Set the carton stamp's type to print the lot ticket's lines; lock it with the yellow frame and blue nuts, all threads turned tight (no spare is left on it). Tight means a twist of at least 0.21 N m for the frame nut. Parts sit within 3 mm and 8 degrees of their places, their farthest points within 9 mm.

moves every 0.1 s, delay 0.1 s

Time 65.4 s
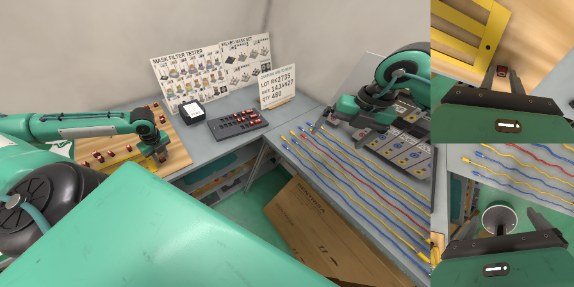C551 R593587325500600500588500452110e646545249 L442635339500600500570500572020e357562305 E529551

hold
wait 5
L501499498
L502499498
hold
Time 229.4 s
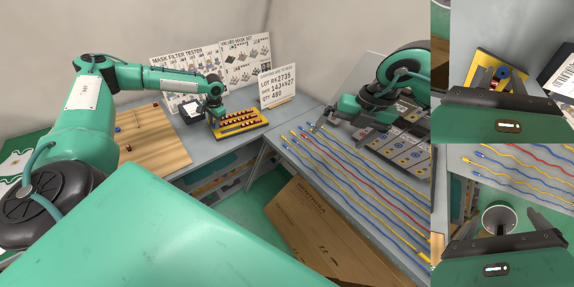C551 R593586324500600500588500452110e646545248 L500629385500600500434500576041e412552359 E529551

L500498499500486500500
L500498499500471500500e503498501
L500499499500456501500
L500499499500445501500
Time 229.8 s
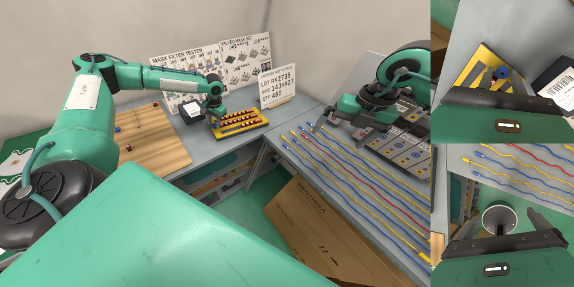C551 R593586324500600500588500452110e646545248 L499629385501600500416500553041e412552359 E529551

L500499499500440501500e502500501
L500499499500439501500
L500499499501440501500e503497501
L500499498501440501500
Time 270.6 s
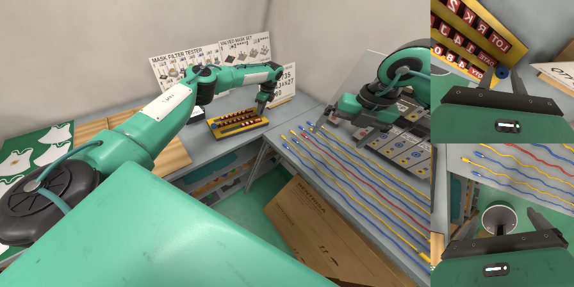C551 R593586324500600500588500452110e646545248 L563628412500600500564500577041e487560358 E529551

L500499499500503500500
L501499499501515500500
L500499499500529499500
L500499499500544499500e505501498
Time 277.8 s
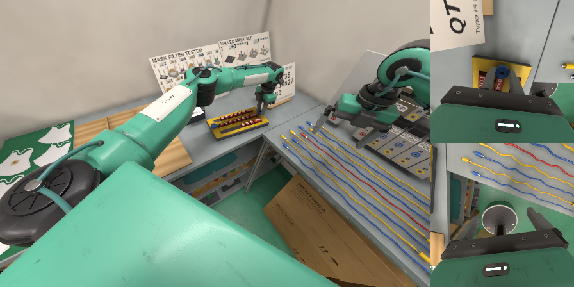C551 R593585324500600500588500452110e646545248 L563628412499600500517501401031e488561358 E529551

L498498500499562499500e505503498
L498498500499561499500
L498498500500561499500
L498498500500561499500e505503499
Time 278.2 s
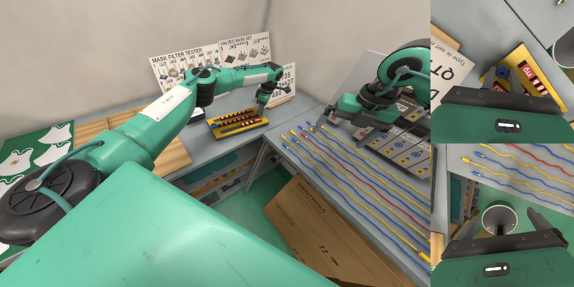C551 R593586324500600500588500452110e645545248 L563628411500600500443500418031e487562358 E529551

L498498500500561499500
L498498500500562499500e506501498
L498498500500562500500
L498498500500556499500
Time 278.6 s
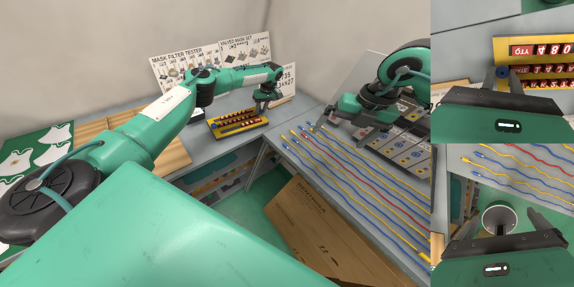C551 R593586324500600500588500452110e645545248 L563629411500600500400500505031e487562358 E529551

L498498500500545499500
L498498500500530499510
L498498500500514499500
hold
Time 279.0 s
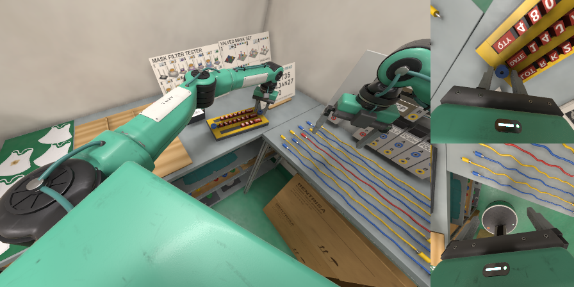C551 R593586324500600500588500452110e645545248 L563628412500600500413500549041e487563358 E529551

L499499499501501500500
L499499498501493500500e507498499
L499499498500479500500
L499498499500463500500
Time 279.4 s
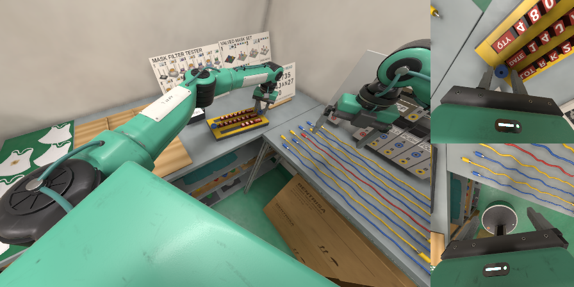C551 R593586324500600500588500452110e646545248 L563628412500600500407500537041e487562358 E529551

L499499499500449500500
L499499499500442500500e505501497
L499499498500440500500
L499498499501440501500
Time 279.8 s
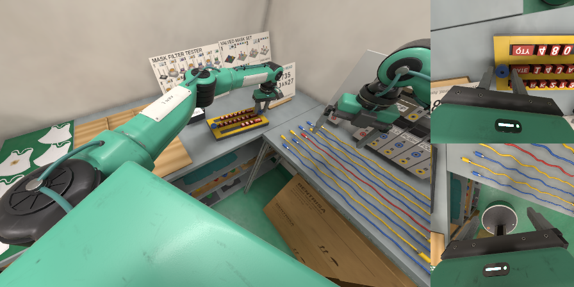C551 R593586324500600500588500452110e646545248 L563628412500600500405500469041e487562358 E529551

L499499498500440501500e507501496
L499499498500440500500
L499499499500439500500
L498499499500439500500e506499498
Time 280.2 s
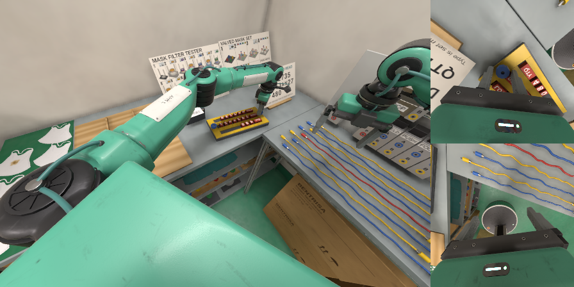C551 R593586324500600500588500452110e645545248 L563628412500600500464500407041e487562358 E529551

L499499499500440501500
L499498499501440501500
L499499498500439500500
L498499499500439500500e503501497
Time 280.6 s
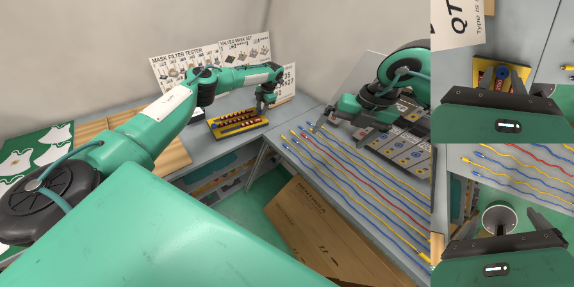C551 R593586324500600500588500452110e645545248 L564629412500600500550500414041e488561357 E529551

L498499499500440500500
L499498499500440500500
L499499499500439501500e508501496
L499499499500439501500
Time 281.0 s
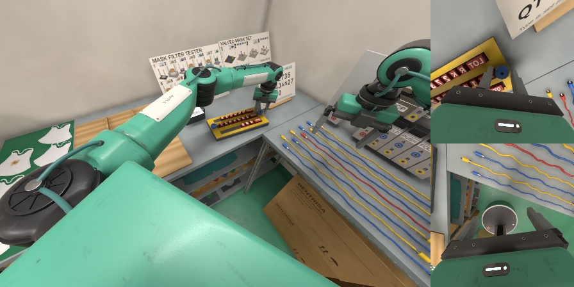C551 R593586324500600500588500452110e646545248 L563628412500600500599500485041e487561358 E529551

L499498499501440500500
L498498499501446500500
L498499498500455500500e506501497
L499499498500470500500
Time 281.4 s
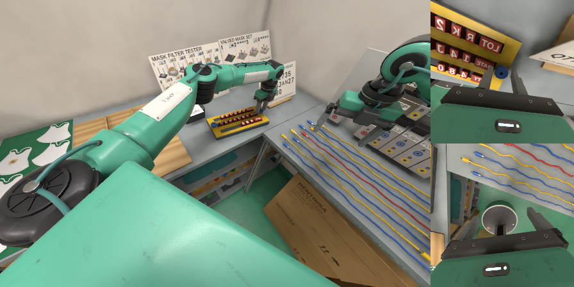C551 R593585324500600500588500452110e646544248 L564627412500600500573500568041e488559357 E529551

L499499499500486500500
hold
hold
hold
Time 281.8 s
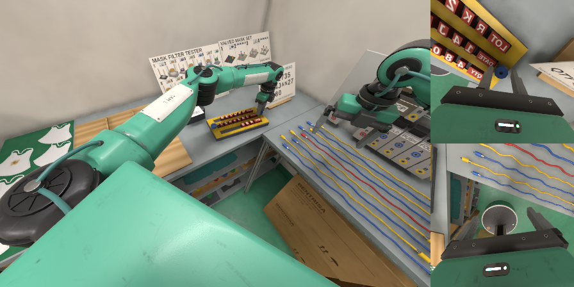C551 R593586324500600500588500452110e645545248 L564629412500600500564500577041e488560357 E529551

L498499498500500500460
hold
L498499498
hold
L499499500501508499500
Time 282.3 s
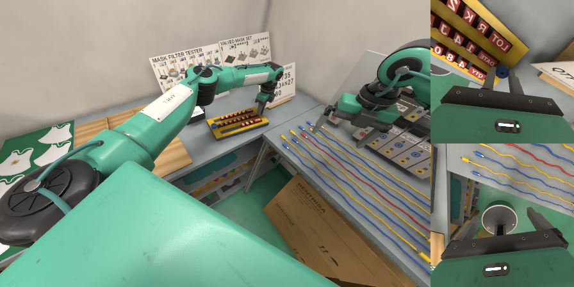C551 R593586324500600500588500452110e646545248 L563628411500600500564501577029e488560358 E529551

L499499500501522499500
L499499500500537499500
L499499500500551499500e505501497
L499499500501559499500
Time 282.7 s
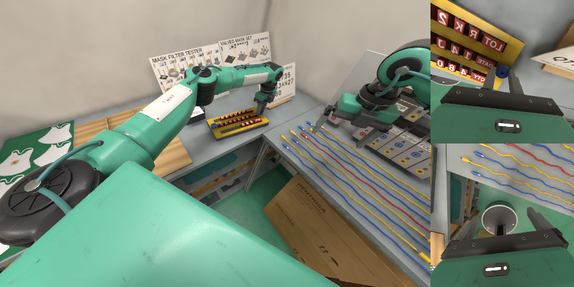C551 R593586324500600500588500452110e646545248 L563628411500600500584500555029e488561358 E529551

L499499500501561500500
L499499500500561499500
L499499500500561499500e504501497
L499499500500561499500
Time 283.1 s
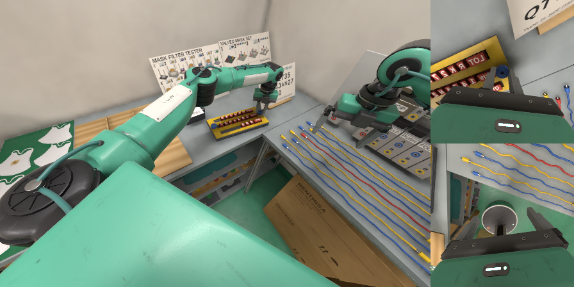C551 R593586324500600500588500452110e646545248 L563629411500600500596500471029e488561358 E529551

L499498500500561499500
L499498500500561499500
L499498500500561498500e503503499
L499498500500561498500
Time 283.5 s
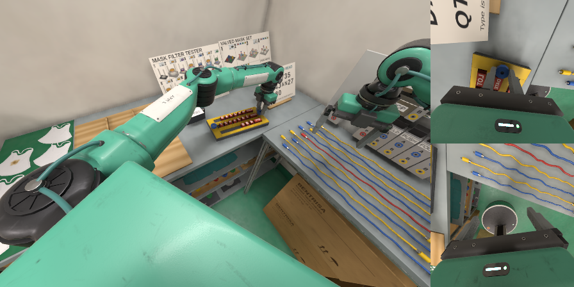C551 R593586324500600500588500452110e646545248 L563629411499600500538500408029e488561357 E529551

L498498500500561499500
L498498500500562499500e506501499
L498498499500562499500
L498498499500561499500
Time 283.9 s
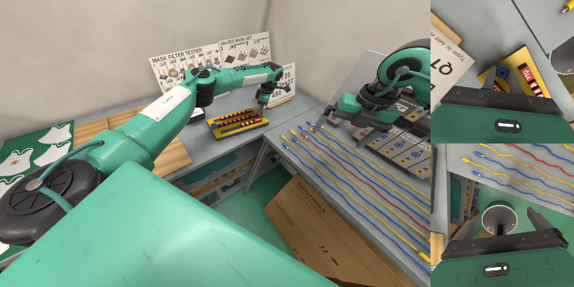C551 R593585324500600500588500452110e645545248 L563628411500600500442500418029e487561358 E529551

L498498499500561500500
L498498499500561499500e506502498
L498498499500561499500
L498498499500555500500
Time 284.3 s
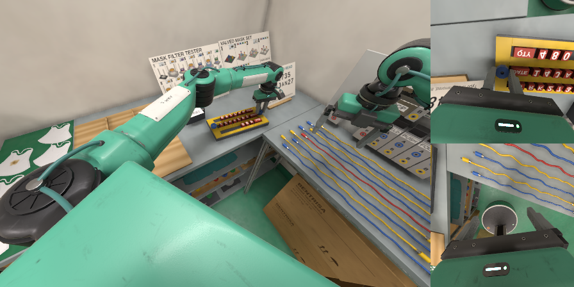C551 R593586324500600500588500452110e645545248 L563630411500600500400500494029e486563358 E529551

L498498499500545500500
L498498499500530499512
L498498499500514500500
hold
